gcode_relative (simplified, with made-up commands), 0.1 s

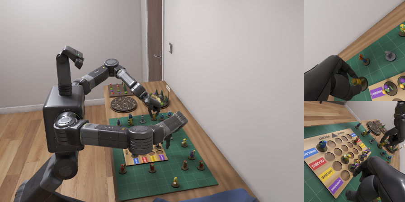R 493 -87 96, 0 1 -100, -29 96 1, 23, tips 15 21 125, 15 74 126, 7 44 74, -10 40 66, -22 39 59. L 502 194 131, -2 12 -99, -99 -16 0, 5, tips 15 -31 125, 16 -58 126, 6 -44 70, -10 -41 62, -22 -40 56. Base. Camera 185 -1206 875, 19 89 -41, 98 -22 -1

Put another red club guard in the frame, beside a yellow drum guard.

T1 G91 G1 X9.7 Y-13.4 Z0.3 A-0.4 B-0.1 C2.3 S23.1
T2 G91 G1 X-9.1 Y-6.3 Z-0.5 A0.3 B0.1 C9.3 S0.0
